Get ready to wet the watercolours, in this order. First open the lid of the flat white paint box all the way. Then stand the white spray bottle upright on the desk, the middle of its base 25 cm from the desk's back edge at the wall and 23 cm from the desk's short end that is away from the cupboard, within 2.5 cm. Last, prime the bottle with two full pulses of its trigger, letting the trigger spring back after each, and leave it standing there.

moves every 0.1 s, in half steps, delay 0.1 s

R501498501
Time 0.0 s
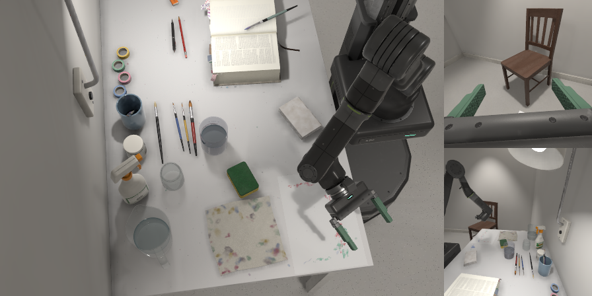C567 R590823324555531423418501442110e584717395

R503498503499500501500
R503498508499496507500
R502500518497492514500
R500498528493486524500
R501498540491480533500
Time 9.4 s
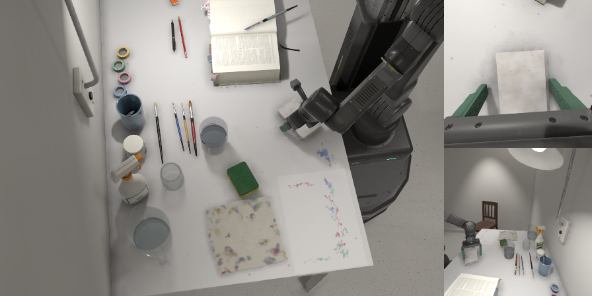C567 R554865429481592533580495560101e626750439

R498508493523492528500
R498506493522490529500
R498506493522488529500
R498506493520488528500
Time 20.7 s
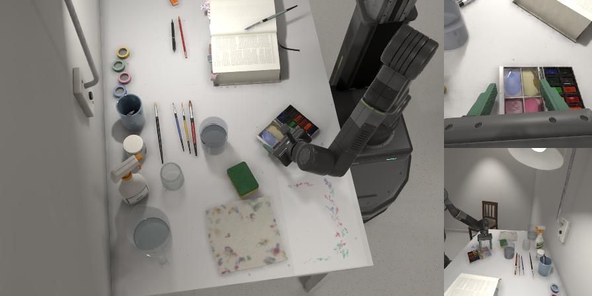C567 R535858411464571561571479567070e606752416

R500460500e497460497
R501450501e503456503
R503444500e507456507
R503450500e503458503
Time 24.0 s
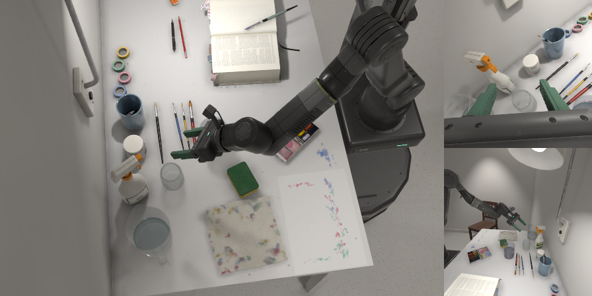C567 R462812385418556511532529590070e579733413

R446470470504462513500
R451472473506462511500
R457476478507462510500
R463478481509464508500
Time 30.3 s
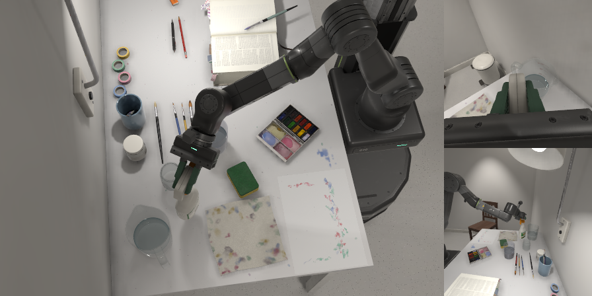C567 R468810351462554425410500544024e567738422

hold
hold
hold
R501510501
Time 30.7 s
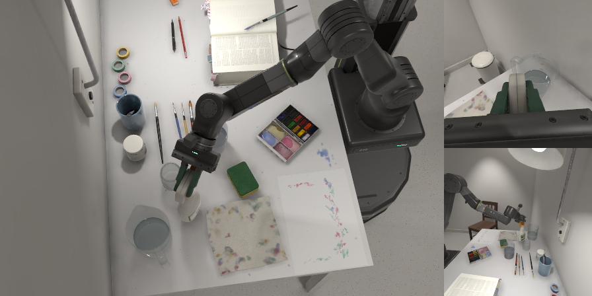C567 R468812351463554425410500545024e566738422

R501522501
R503524500
R504516501
R504510501
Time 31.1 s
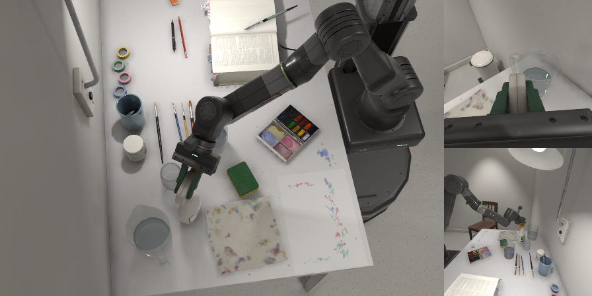C567 R468817351463554425410500544024e564739421

R501508501500500500540
R501504501500500500540
R503498500500500500540
R503498500500500500540
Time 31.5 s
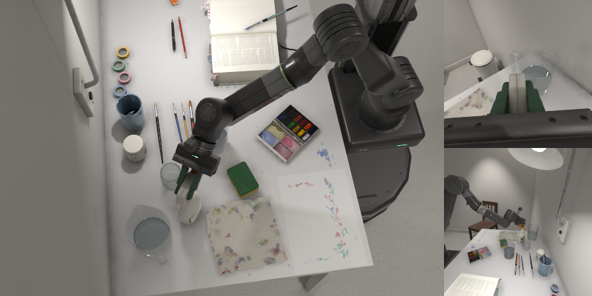C567 R468818351463554425410500545024e564740421

R503498500500500500540
R501500501500500500532
hold
hold
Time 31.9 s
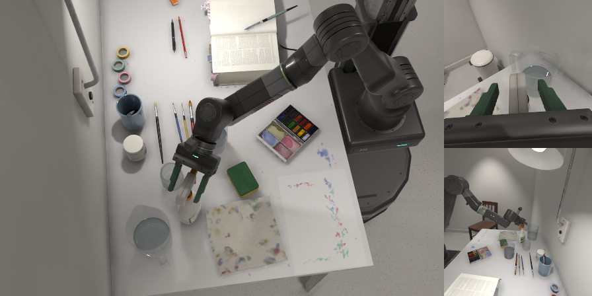C567 R468818352463554425410500545064e564740421

hold
hold
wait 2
R508460477501502499512
R515420456503504497500
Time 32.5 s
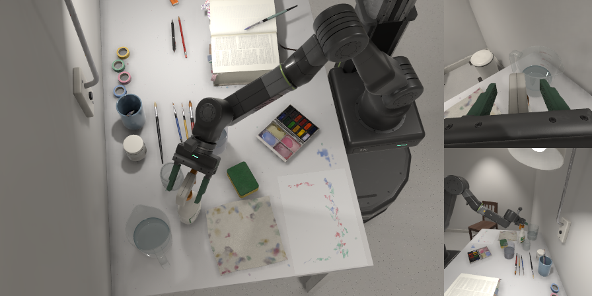C567 R468815350462555425411500545083e565739420

R520404453503506497500
R518406456503508497500
R512408453499514501500
R505414452493522504500
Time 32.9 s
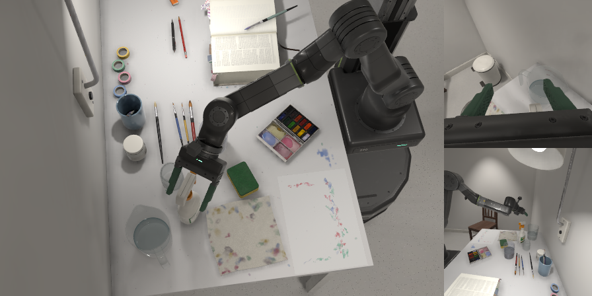C567 R471794339458556429414501552083e574734419

R498432453486526506500
R489450456482528507500
R487468462482530507500
R487480471482530507500
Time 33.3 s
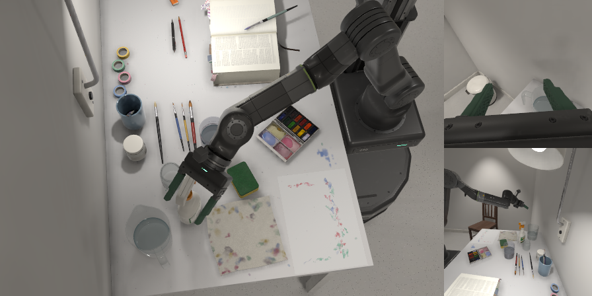C567 R469783330440546434427504568083e579732415

R487492482483532506500
R487502490485532505500
R492510500487534502500
R494518509490536502500
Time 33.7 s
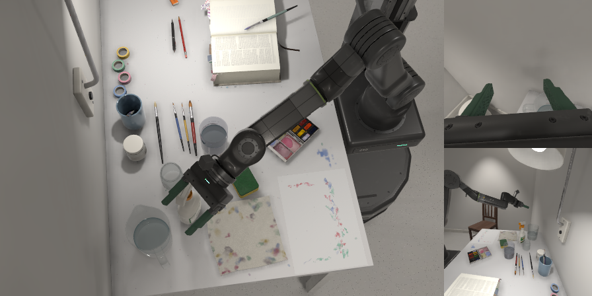C567 R466783327424537446446511583083e580733410

R500524514494536500500
R505532518497536497500
R510540527499536496500
R516542532500536494500
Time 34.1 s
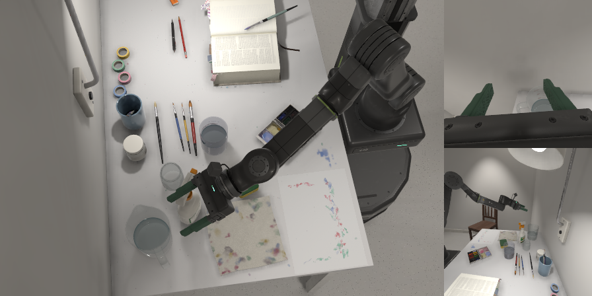C567 R467790331413537467470515594083e582734404

R522546535504536493500
R526548539506536491500
R532550542508534491500
R536550543508534491500
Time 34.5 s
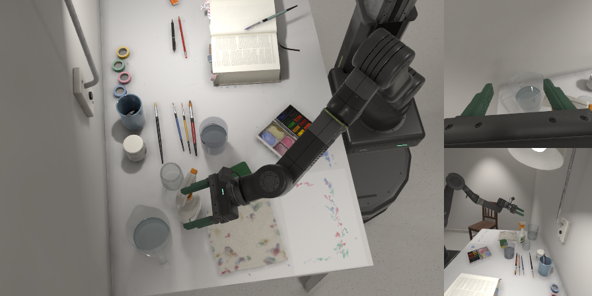C567 R472801339410543492497512599083e584735399

R539552543510534490500
R540554545513534490500
R539554543511534491500
R532558542511534494500
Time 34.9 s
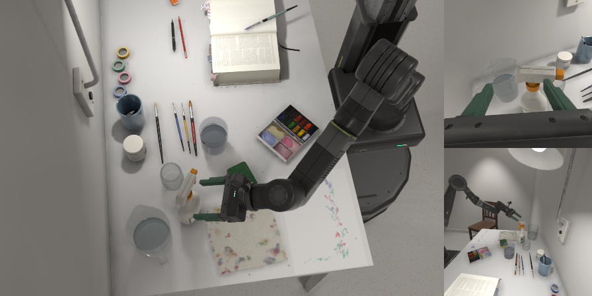C567 R480813349414548518523504597083e585738393

R509572534508534497500
R491578524506532503500
R489550514501522504500
R497514506
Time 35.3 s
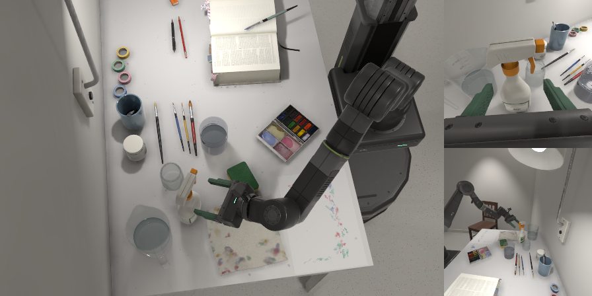C567 R480828354421547539544500590083e578747384

hold
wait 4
R500498503
hold
hold
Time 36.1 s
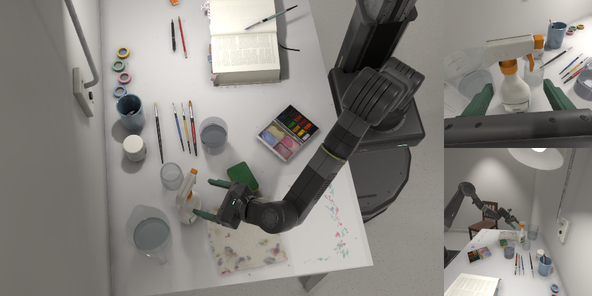C567 R480828354421547539544500590083e578747384

hold
R480502512
R458506521
R454506522
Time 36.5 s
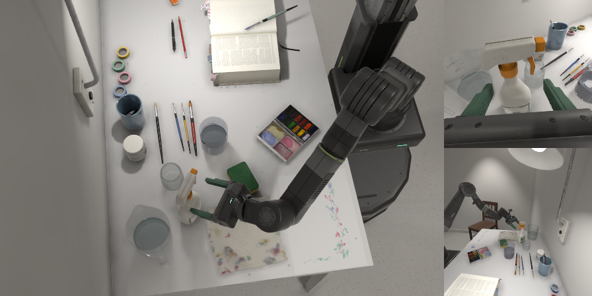C567 R475828356421547539544501590083e575748384

R462504519
R468502519
R472502517
R483500512
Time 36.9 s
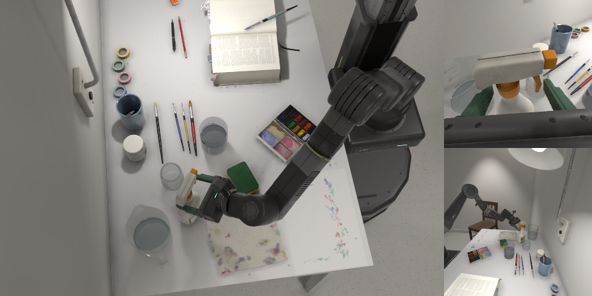C567 R467829360421547539544500590083e570750386

hold
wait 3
R501498501500500500479
hold
hold
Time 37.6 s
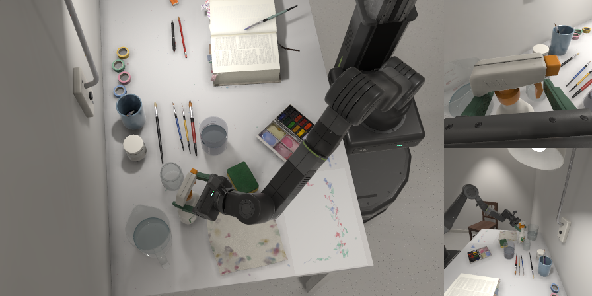C567 R467830361421547539544500590083e570750386

hold
hold
hold
R503500500500500500493
R501502499
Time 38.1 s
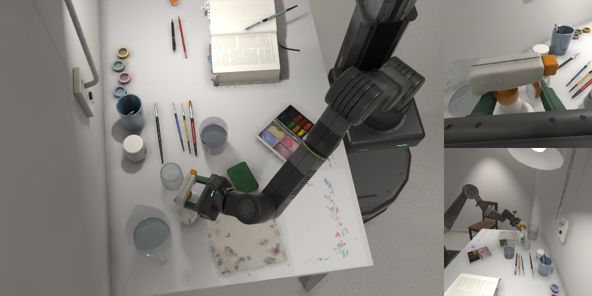C567 R467830360421547539544501590059e570750386

R501504499500500500490
R500506497501500499490
R500506500501500499492
R500506500
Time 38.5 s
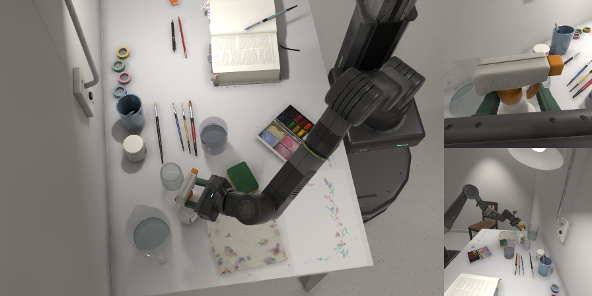C567 R466830360421546539544500590053e569751385

hold
hold
R503502503500500500523
R503498506
hold
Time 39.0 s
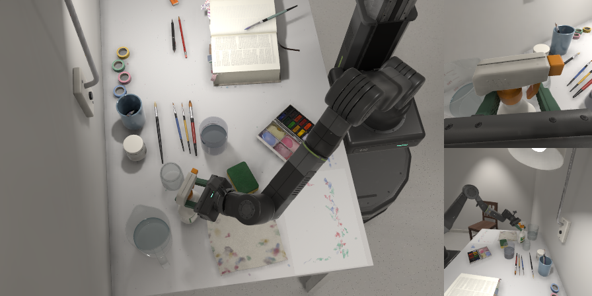C567 R467830360420546539544501590069e570751386

hold
hold
hold
hold
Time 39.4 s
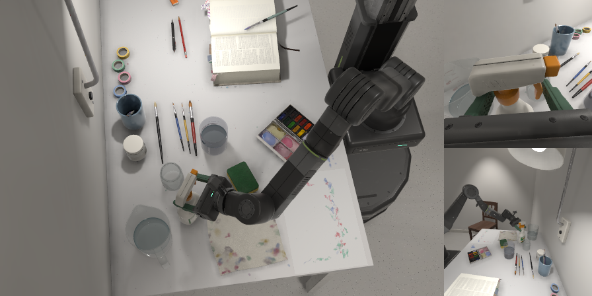C567 R467830360421547539544500590076e570751386

hold
R501498501500500500485
hold
hold
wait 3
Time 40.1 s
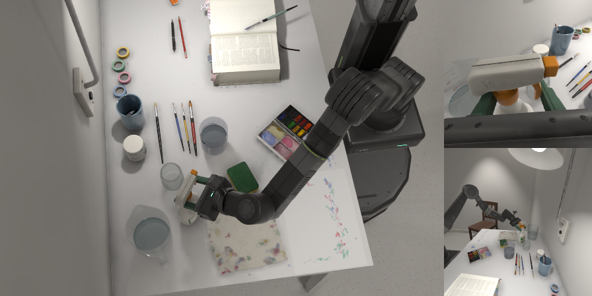C567 R467830360421547539544500590063e570751386

R501500501500500500494
R503502500
R501504499501500499490
R500506497501500499490
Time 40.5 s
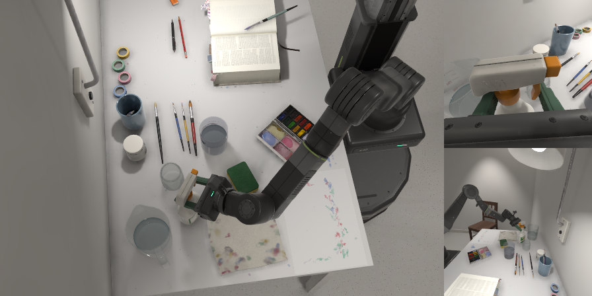C567 R467830360421547539544501590053e569751386

R500506500501500499492
R500506500
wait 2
R503502503500500500532
R503498506
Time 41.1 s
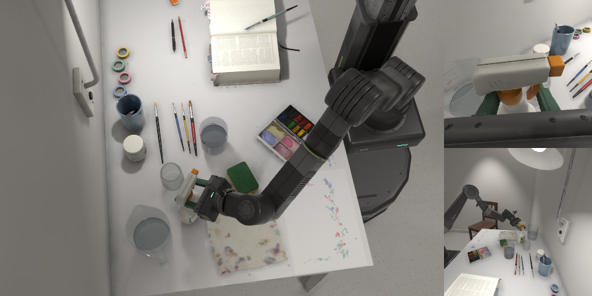C567 R467830360421547539544501590053e569751385

hold
hold
hold
hold
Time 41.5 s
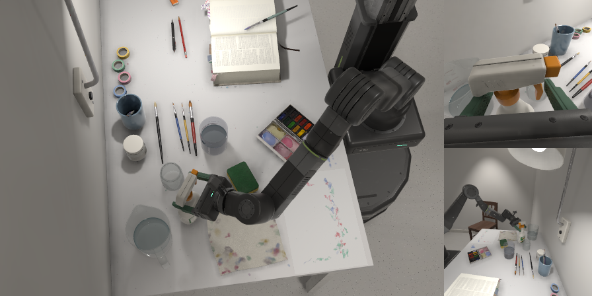C567 R467830360421547539544500590085e570751386

hold
hold
hold
R525494491
R548490479
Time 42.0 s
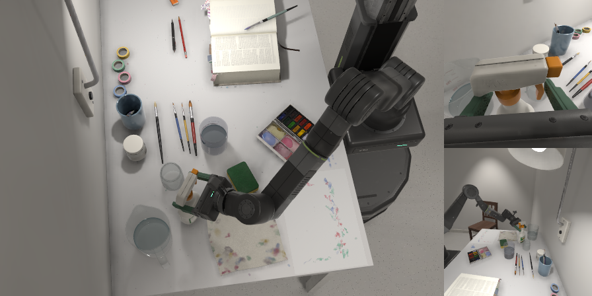C567 R467830360421547539545500590085e571750385

R556486474
R555484475499500499500
R559464474497500492500
R562440474496500487500
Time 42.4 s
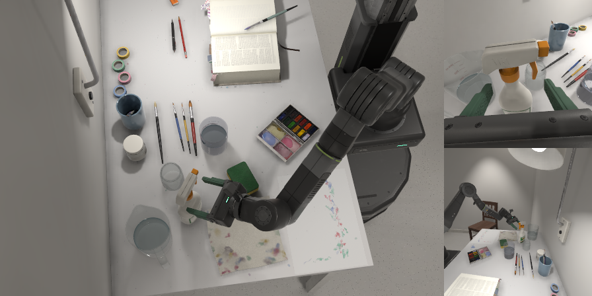C567 R479827354421548539544500590085e579745385

R563426472493500485500
R556430474491500483500
R534456485
R511484497
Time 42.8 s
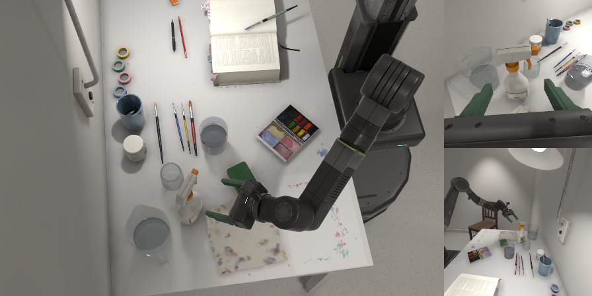C567 R492812348427558535544500590085e589738388

hold
hold
hold
hold
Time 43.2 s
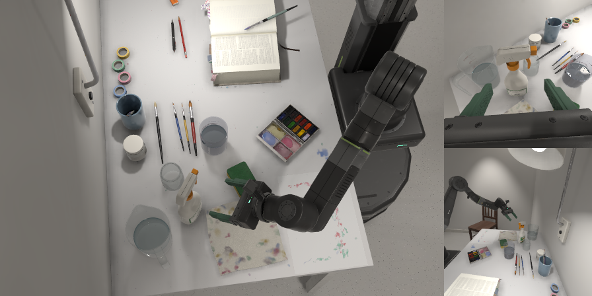C567 R492812348427558536544500590085e589738388

hold
hold
hold
hold
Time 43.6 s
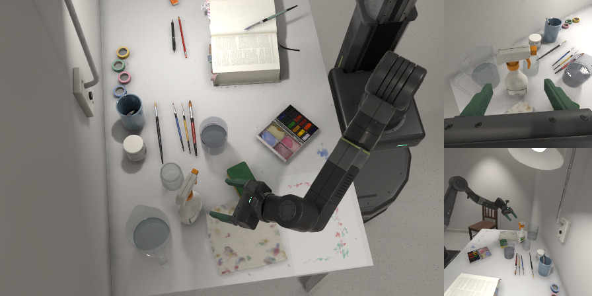C567 R492812348427558536544500590085e589738388

hold
hold
hold
hold
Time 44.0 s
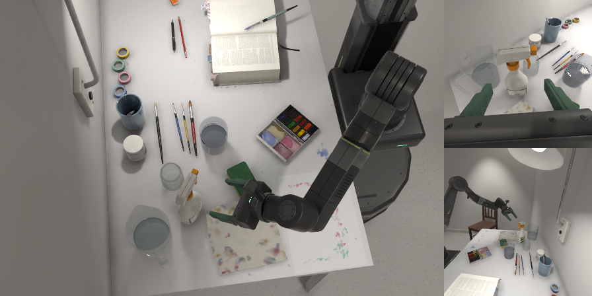C567 R492812348427558536544500590085e589738388

done
